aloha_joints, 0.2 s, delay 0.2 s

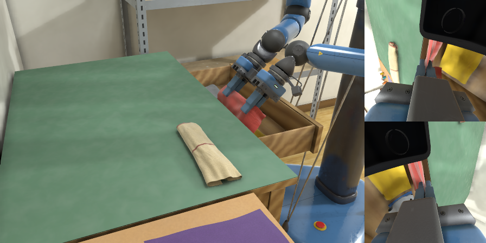R joints -40 -20 113 -31 -61 -42, 410 -71 816, 69 -1 -72, 72 -1 69, 7. L joints -42 -19 112 -31 -61 -42, 412 57 816, 69 -1 -72, -72 1 -69, 7. Torso joints 687. Base. Camera 917 842 1312, -30 -81 -50, -93 36 -2
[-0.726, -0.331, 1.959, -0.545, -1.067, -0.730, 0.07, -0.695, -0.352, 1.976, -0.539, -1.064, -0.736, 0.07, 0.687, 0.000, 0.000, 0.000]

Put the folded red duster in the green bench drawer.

[-0.709, -0.314, 1.846, -0.559, -0.976, -0.694, 0.06, -0.682, -0.335, 1.863, -0.558, -0.978, -0.692, 0.05, 0.687, 0.000, 0.000, 0.000]
